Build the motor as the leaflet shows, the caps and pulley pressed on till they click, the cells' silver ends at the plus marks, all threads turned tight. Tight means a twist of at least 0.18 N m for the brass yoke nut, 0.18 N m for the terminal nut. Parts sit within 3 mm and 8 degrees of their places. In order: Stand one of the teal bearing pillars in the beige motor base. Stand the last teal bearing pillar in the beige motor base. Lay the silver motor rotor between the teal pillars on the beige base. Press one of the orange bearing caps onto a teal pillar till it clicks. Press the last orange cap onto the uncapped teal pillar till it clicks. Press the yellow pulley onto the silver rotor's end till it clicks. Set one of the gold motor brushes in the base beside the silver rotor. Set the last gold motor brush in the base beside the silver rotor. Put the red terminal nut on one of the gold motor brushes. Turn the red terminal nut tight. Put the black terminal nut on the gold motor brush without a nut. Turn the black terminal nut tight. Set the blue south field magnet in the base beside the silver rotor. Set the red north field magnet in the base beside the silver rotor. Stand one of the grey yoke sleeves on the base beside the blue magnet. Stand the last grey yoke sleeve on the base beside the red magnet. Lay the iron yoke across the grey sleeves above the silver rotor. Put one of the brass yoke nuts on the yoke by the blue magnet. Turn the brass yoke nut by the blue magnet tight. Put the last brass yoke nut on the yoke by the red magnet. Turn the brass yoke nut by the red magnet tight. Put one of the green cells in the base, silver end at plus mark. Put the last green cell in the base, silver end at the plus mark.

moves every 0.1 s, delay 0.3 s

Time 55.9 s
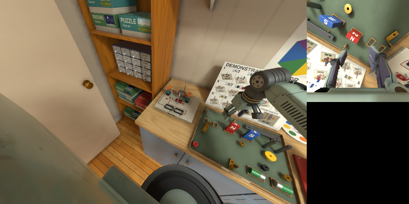C546 R606608322517597515402515514060e592563224

R541502451509527501500e483513456
R541510451510526501500e481517458
R537520456510524502500e482521465
R529530466507519501500
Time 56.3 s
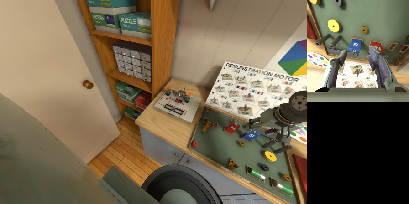C546 R624609300524595521416509554060e585568202

R518536478504512501500
R508528490502506500500
R503517497
R500506500
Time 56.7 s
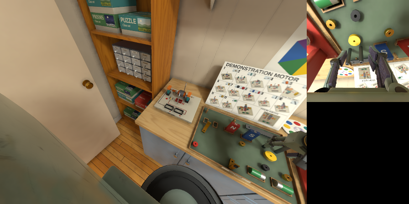C546 R637622284528593524436499577060e579578191

hold
hold
hold
hold
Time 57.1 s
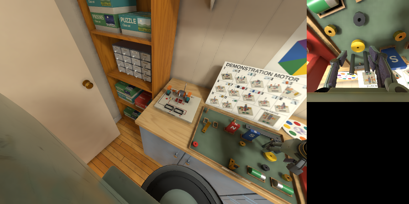C546 R637624284529593524436500577060e578581190

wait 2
R500503500
R500506500
R499512500
R499515500
R499515499e498506498
R500511499e499503499
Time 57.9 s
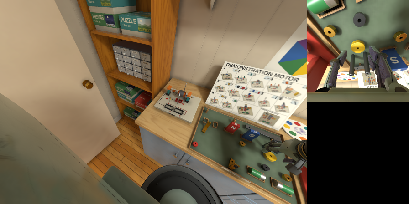C546 R637626284529593524436500577060e578583190

R500505500e499502499
Re500501500
hold
R500501500500500500469
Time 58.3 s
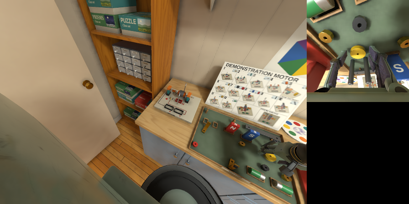C546 R637632284529593524436500577060e577585189

hold
hold
hold
hold
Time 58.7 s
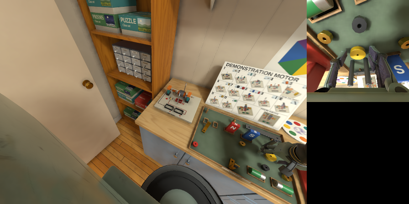C546 R637632284529593524436500577059e577585189

hold
hold
hold
hold
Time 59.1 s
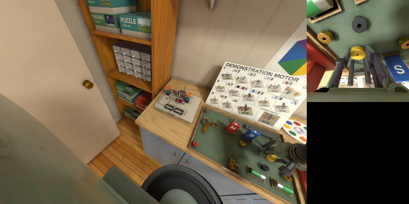C546 R637632284529593524436500577041e577585189

hold
Re500491499
hold
hold
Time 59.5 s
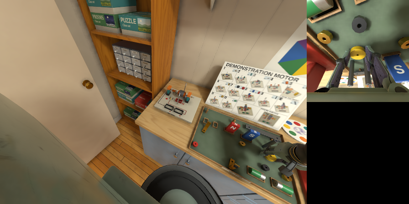C546 R637632284529593524436500577040e577585189

Re499461499
Re498445500
Re498464502
R500500500
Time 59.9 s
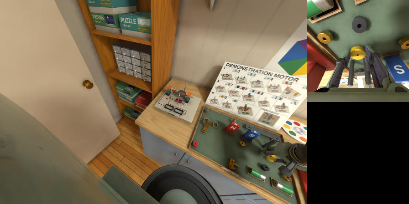C546 R637632284529593524436500577040e577577189

hold
hold
Re500495501
Re499485502
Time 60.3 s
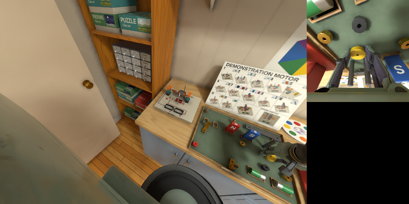C546 R637632284529593524436500577040e577567189

Re498475504
Re497472505
Re497474506
hold
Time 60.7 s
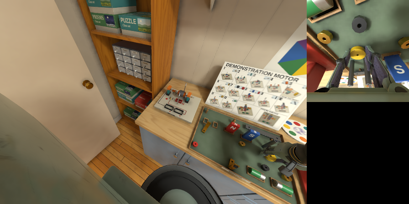C546 R637632284529593524436500577040e577561191

hold
hold
R500493500
R500485500e497491500
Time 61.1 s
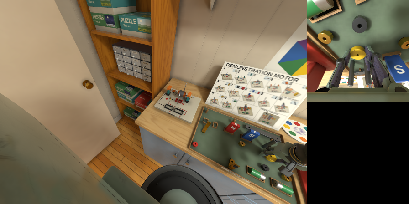C546 R637632284529593524436500577040e576555192

R500472500e495486500
R499461502501500501500e496492499
R494458508502502505500e499499499
R488460516505505509500
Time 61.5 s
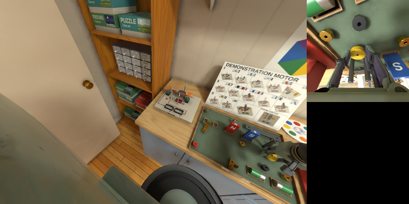C546 R637628284529593524436500577040e575551192

R478471530508510516500
R470483542510514522500
R466493548509515526500e519507527
R463498551509515529500e519510528
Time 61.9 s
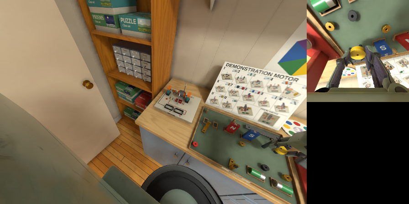C546 R633610289521594528441489580040e576551194

R462500552507516530500e519514530
R463500550505515530500e518517530
R464499550503514530500e517518532
R463500550501514531500e516520534
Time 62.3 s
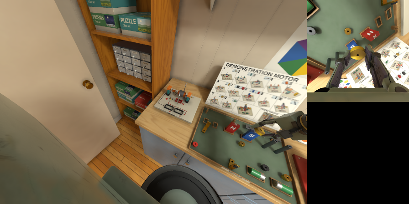C546 R618607310492591540472460587040e585555207

R463500550499513531500e514521536
R463499550498512532500e512522538
R464499549496511532500e510527539
R464501550494510532500e509545544
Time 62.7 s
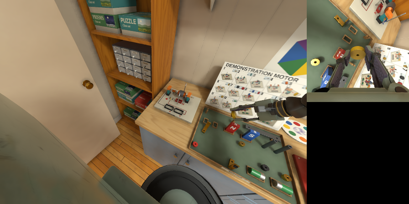C546 R602607333461579548512453588040e592563222

R464509550492508532500e504560546
R466519546491507531500e498559544
R473527536492505524500e493552537
R480532526494503517500e491545528
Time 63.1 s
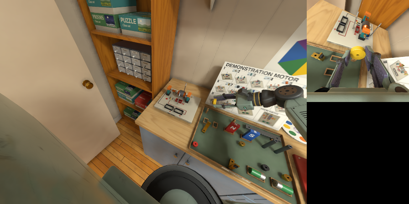C546 R587607355435557551544474586040e596581242

R491524513497501509500e493526515
R497514504
R500505500
hold
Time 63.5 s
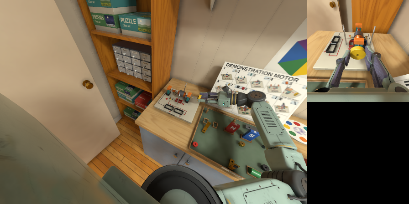C546 R576620369421537549553500585040e592599254

hold
hold
hold
hold
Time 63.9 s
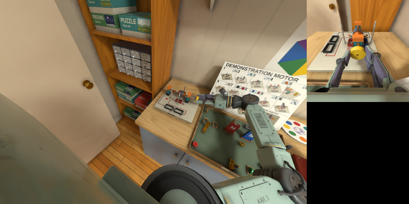C546 R576621370422538549553500585040e592600255

hold
R500500501
R499499502
R498499502
R496499502
R495500503
R495500503
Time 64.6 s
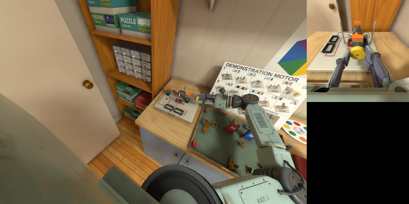C546 R575621370422538549553500585040e592600255

R496500503
R496500503
R495500503
R495500503
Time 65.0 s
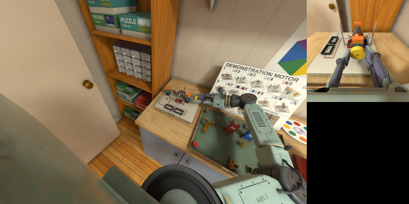C546 R573621372422538549553500585040e592600256

R495500502
R495500502
R496500503
R495500503
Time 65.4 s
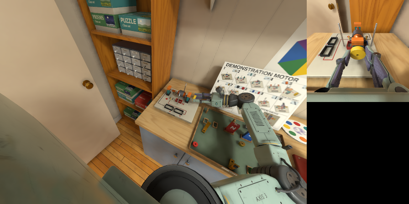C546 R571621373422538549553500585040e592601256

R496500503
R497499502500500500500
hold
hold
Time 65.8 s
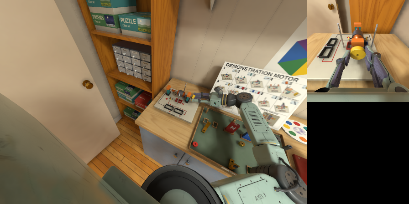C546 R570621373422538549553500585040e592601257

hold
R499500500
R501500499
R503500498
R504499497
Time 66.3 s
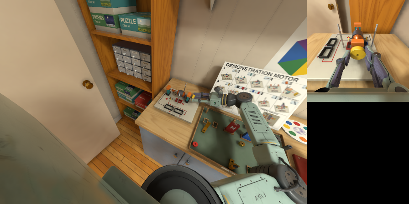C546 R570621373422537550553500585040e592601257

hold
R502499499
hold
hold
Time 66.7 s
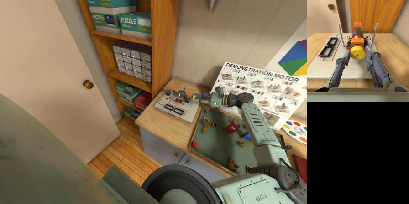C546 R571621373422538549553500585040e592601256

hold
R500500500501500500516
hold
hold
R500500500
